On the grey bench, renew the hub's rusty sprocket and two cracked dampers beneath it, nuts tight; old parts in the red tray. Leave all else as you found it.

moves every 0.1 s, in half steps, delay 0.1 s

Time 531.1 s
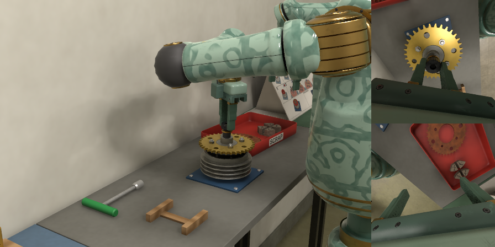C518 R575586614499600500456500590110e644533638 L528601557501600501532501405029e495546492

L500500498498614500500
L500500498500614500500
L500500498500614500500
L500500498500614500500
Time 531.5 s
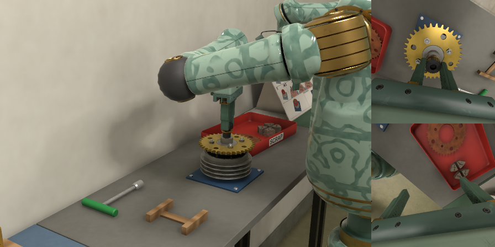C518 R575586614499600500456500590110e644533638 L528601557501600501452501413029e497553491

L500500500500612500500e514532500
L502500500500614500500
L502500500500612500500
L502502500500612500500e516532503
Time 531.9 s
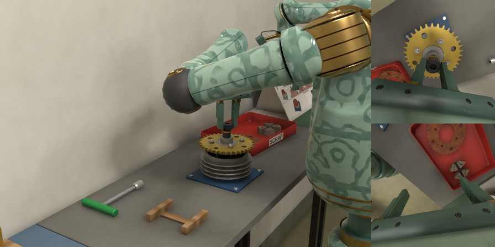C518 R575586614499600500456500590110e644533638 L528601557501600501403501477029e499560491

L502502500500614500500
L502502498500616500500e520536501
L502500498500592500500
L502500498500562500500
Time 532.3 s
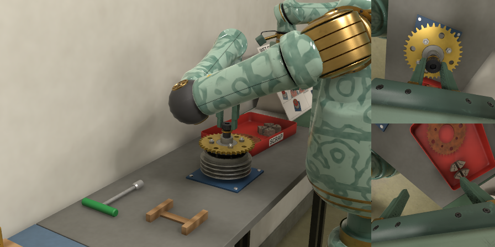C518 R575586614499600500456500590110e644533638 L528601557501600501411500546030e502566491

L500500500500484500500
hold
hold
hold
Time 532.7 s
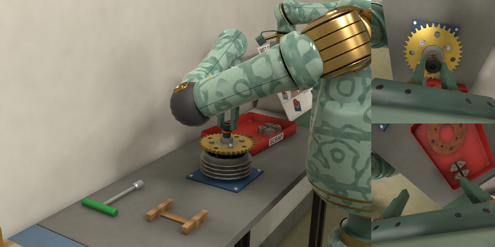C518 R575586614499600500456500590110e644533638 L528601557501600501422500562030e502566491

hold
R500500500500500500480
hold
hold
